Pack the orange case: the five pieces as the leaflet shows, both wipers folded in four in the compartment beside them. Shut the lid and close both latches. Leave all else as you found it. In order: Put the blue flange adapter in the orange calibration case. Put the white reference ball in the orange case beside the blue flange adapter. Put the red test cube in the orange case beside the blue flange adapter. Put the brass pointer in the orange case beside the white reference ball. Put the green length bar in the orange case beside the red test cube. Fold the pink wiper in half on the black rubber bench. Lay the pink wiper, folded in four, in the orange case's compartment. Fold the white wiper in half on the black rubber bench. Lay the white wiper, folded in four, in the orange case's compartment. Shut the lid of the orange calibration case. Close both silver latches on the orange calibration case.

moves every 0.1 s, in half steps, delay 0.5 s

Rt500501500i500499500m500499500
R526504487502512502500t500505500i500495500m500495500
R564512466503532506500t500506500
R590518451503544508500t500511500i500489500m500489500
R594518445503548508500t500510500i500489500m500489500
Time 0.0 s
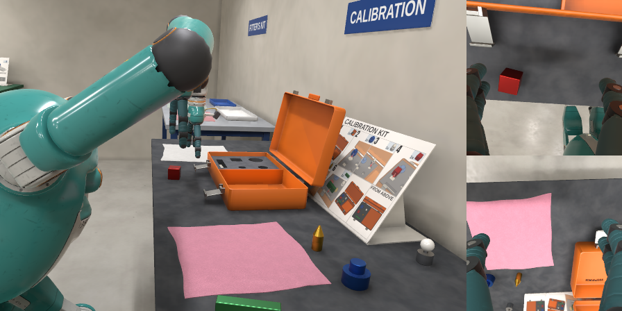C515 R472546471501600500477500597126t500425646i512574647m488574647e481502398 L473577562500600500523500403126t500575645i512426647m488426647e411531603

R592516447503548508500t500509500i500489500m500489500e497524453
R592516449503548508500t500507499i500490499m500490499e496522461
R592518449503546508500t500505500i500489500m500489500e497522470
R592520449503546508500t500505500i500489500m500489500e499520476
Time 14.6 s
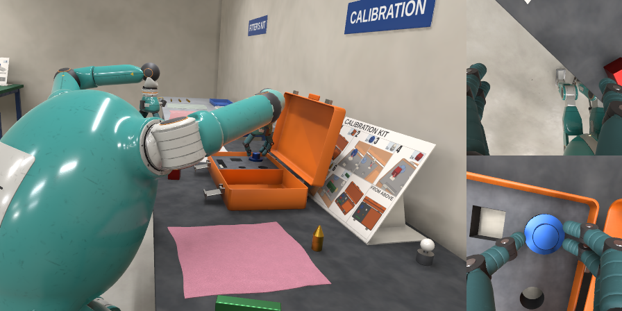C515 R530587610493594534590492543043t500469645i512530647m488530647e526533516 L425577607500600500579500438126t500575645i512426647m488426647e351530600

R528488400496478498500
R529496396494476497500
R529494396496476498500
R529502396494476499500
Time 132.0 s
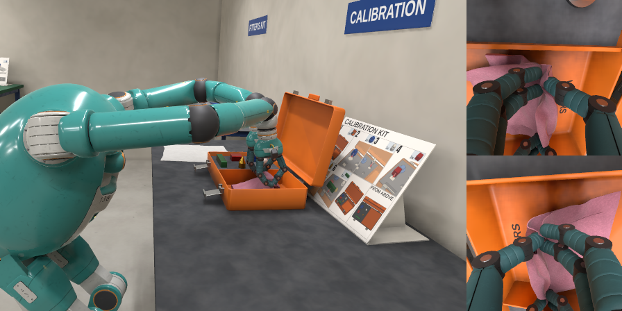C515 R540594531520598504404520480000t500491642i512503641m488501646e483540470 L534594560520598504596480520000t500508642i512490645m488492645e474533615

hold
hold
hold
hold
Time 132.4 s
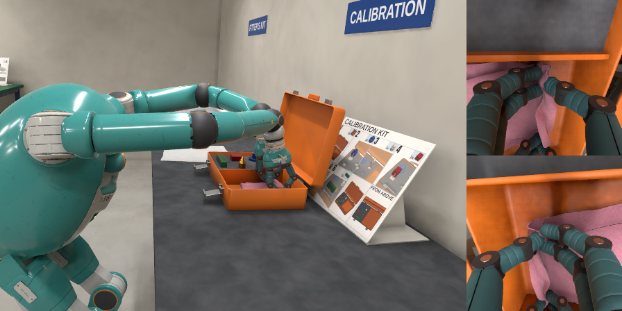C515 R547600533525597505405525481000t500491642i512503641m488501646e483543474 L541599562525597505595475520000t500508642i512490645m488492645e475536614

Rt500520489i500491496m500479488 Lt500480489i500519491m500518491
Rt500507497i500502501m500496496 Lt500494497i500507497m500505497
Rt500493502i500513504m500514500 Lt500508503i500494501m500492501
Rt500488503i500516505m500519500 Lt500513503i500491501m500488501
Rt500485503i500516504m500520500 Lt500514504i500489501m500487502
Rt500491502i500508502m500512501 Li500493501m500492501
Rt500497501m500504501 Lt500503501m500497501
Rt500498500i500503500m500503501 Lt500501500m500499500
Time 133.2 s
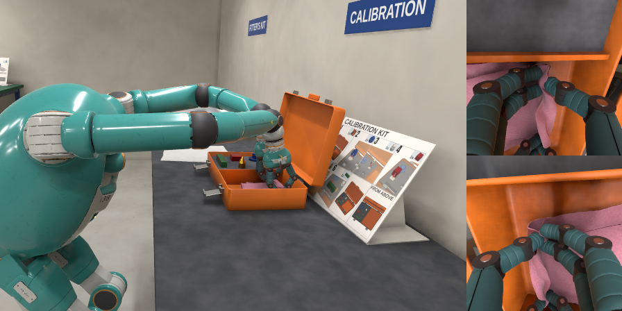C515 R547600533525597505405526481000t500491642i512504642m488501646e483543474 L541599562525597505595474520001t500508642i512490645m488492645e475536614

R500486498t500498500i500504500m500504500 L500484500t500502499i500498500m500498500
R500460496t500499500m500503500 L498458502t500500499i500499500m500499500
R494440495t500498500i500504500m500503500 L492440501t500502500i500497500m500497500
R484438494i500502500 L484438498t500502500
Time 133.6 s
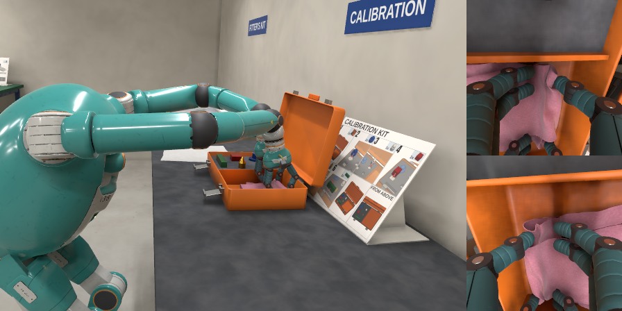C515 R547599532525597505405526481025t500478645i512520646m488520646e483543474 L541599562525597505595474520025t500522646i512480647m488480646e475536614

R477438494i500501500m500501500 L476438496
R471440493 L472440495
R466440494e495458475 L469440493
R466442494 L467440493
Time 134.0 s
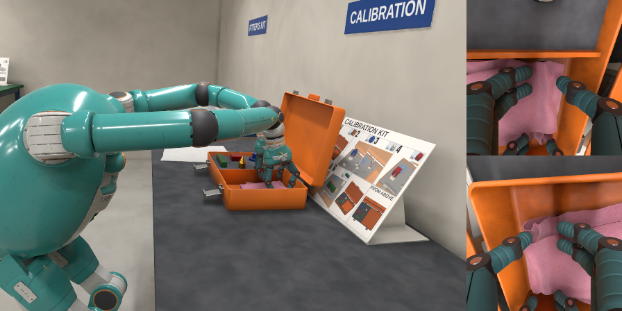C515 R547595532525597505405526481029t500477645i512523646m488523646e483541473 L541595562525597505595474520028t500523645i512478647m488478647e475534614

R476456496 L476456496
R490482497 L490482499
hold
hold
